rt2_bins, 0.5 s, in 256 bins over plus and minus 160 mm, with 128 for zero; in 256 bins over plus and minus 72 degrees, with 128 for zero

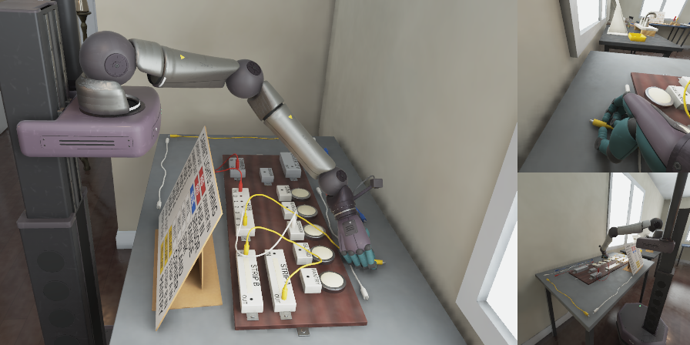R 692 -118 798, 52 -12 -85, -22 -98 0, 2, tips 17 33 106, 19 57 108, 7 43 74, -10 40 66, -22 39 59. Base. Camera 259 -981 1510, 12 88 -46, 99 -11 6

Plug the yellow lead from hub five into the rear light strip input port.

0 126 127 146 130 140 125 255 129 132 126 128 124 126 128 128 124 128 128 124 129 129 125 128 128 128
